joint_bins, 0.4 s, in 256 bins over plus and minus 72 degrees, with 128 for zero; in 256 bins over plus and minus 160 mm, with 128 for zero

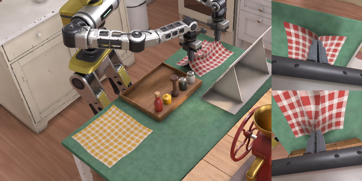R joints 79 -17 -86 39 -102 86 -14, 501 113 65, 0 0 -100, 94 -34 0, 2. L joints 89 36 -104 53 -82 77 -94, 578 321 65, 0 0 -100, 94 -34 0, 2. Torso joints 432. Base. Camera 1083 -1394 1320, -40 63 -67, 89 43 -12

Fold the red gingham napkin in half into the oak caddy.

128 127 128 127 128 128 127 4 128 128 128 128 128 128 128 4 128 128 128 128
